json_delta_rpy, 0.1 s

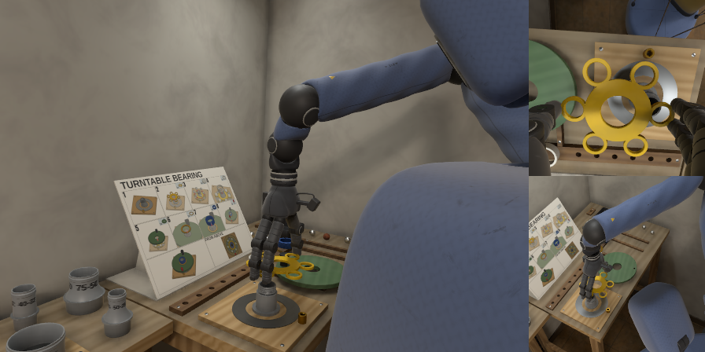R 559 55 109, 0 -1 -100, -64 77 -1, 147, tips 0 -86 177, 15 83 179, -15 83 179. Base. Camera -158 345 417, 94 -32 -15, -32 -95 4

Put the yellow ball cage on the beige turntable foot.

{"arm": {"position": {"x": -9.5, "y": 10.9, "z": -2.8}, "grip": 0.87}}
